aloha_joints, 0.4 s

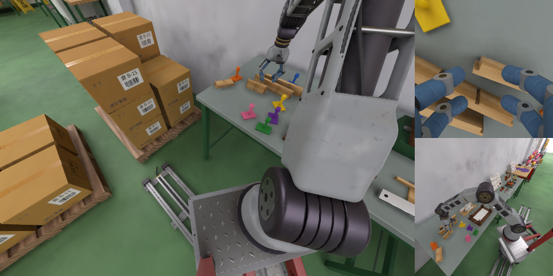R joints 25 41 84 0 55 -91, 871 -270 101, 0 0 -100, 41 91 0, 38, tips 18 -27 147, 18 27 147, -18 27 147, -18 -27 147. Torso joints 381. Base. Camera 292 175 519, 54 -12 -83, -21 -98 0
[0.439, 0.712, 1.471, 0.003, 0.956, -1.587, 0.30, 0.018, -0.027, 0.147, 0.018, 0.027, 0.147, -0.018, 0.027, 0.147, -0.018, -0.027, 0.147, 0.381, 0.000, 0.000, 0.000]

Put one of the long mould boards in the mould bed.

[0.574, 0.822, 1.280, 0.003, 1.038, -2.481, 0.30, 0.018, -0.027, 0.147, 0.018, 0.027, 0.147, -0.018, 0.027, 0.147, -0.018, -0.027, 0.147, 0.381, 0.000, 0.000, 0.000]
